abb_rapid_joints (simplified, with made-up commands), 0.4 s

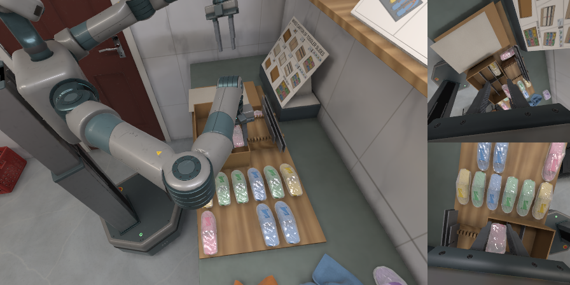R joints 91 76 -91 118 -97 92 -20, 493 -479 980, 5 -11 -99, -88 47 -10, 42. L joints 106 -8 -87 36 -61 92 -96, 694 -164 1189, -14 -37 -92, 61 -77 21, 48. Torso joints 722. Base. Camera 138 -887 1631, 33 56 -76, 80 -59 -8
T_ROB_R: MoveAbsJ [91.0,76.3,-90.8,118.2,-96.6,92.2,-20.0], v10, fine, tool0;
T_ROB_R: g_MoveTo 41.7;
T_ROB_L: MoveAbsJ [105.5,-8.4,-86.9,35.8,-60.6,92.5,-95.5], v10, fine, tool0;
T_ROB_L: g_MoveTo 47.9;
Set_torso [721.9];
Set_base [0.0,0.0,0.0];

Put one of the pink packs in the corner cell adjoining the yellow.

T_ROB_R: MoveAbsJ [88.7,71.7,-93.1,118.0,-101.6,95.1,-15.3], v60, fine, tool0;
T_ROB_R: g_MoveTo 37.0;
T_ROB_L: MoveAbsJ [105.5,-8.4,-86.9,35.6,-60.6,92.6,-95.6], v10, fine, tool0;
